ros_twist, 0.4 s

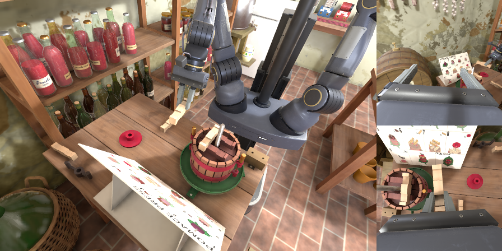R 392 -253 1020, 40 1 -92, 3 -100 0, 22. L 331 277 1200, 82 -57 -7, -57 -81 -14, 110. Base. Camera 850 -43 1439, -64 -26 -72, -44 89 7

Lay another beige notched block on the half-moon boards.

right_twist: {linear: {x: 0.035, y: 0.216, z: 0.105}, angular: {x: -0.01, y: -0.01, z: -0.21}}
right_gripper: {position: 0.000}
left_twist: {linear: {x: 0.000, y: 0.000, z: 0.000}, angular: {x: 0.00, y: 0.00, z: 0.00}}
left_gripper: {position: 0.110}
cmd_vel: {linear: {x: 0.000, y: 0.000}, angular: {z: 0.000}}
